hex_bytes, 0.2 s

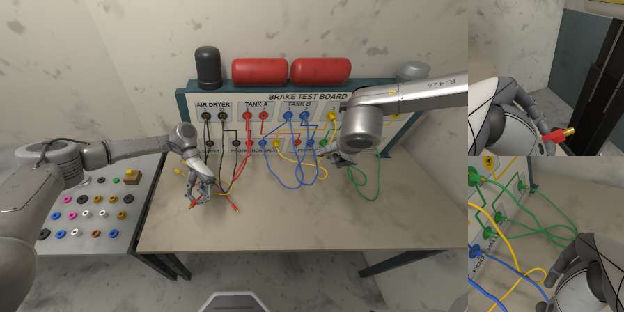R 314 461 423, -36 83 43, 92 39 1, 10, tips 17 32 122, 18 69 124, 7 47 80, -11 43 71. L -128 545 294, -25 72 -64, -93 -1 36, 1, tips 18 -38 123, 20 -61 123, 7 -49 68, -11 -47 61. Base. Head -1 47. Camera 704, 0 73 68, 100 0 0

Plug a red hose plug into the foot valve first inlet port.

8008047FF800800800E7E8008008008008008008008008008008008008C380870F6B287D93AFFF8017FD7F280E81A7E8800800800800800800800800800800800
